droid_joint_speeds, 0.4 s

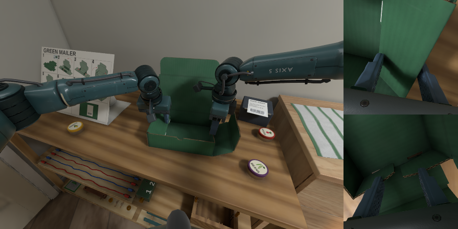R joints 116 28 -122 94 -71 69 -15, 500 -138 77, 8 -1 -100, 94 -32 8, 52. L joints 90 26 -90 89 78 -78 56, 549 70 59, 29 -9 -95, 16 99 -5, 51. Torso joints 261. Base. Head 2 38. Camera 114 4 422, 79 3 -61, 4 -100 0

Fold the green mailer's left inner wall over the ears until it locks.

[0.00, 0.00, 0.00, -0.01, 0.00, 0.00, -0.01, 0.52, -0.02, 0.14, -0.18, 0.34, -0.51, 0.27, 0.36, 0.69, 0.000, 0.000, 0.000, 0.000, 0.00, 0.00]
